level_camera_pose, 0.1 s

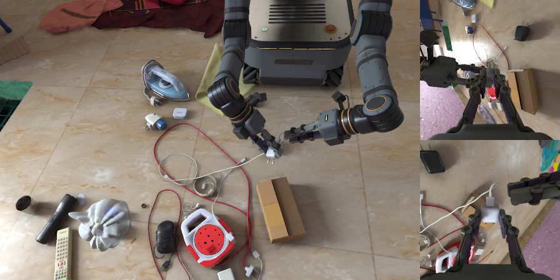R 92 705 414, 53 79 -29, 64 -60 -47, 36. L 152 672 433, -72 65 23, 65 76 -10, 15. Camera 915, -10 83 54, 99 12 0
R523676353553579471564440453036 L538668358428565523565576490015

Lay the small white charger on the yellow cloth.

R523676353553579471564440453000 L535671360427565522564576489015
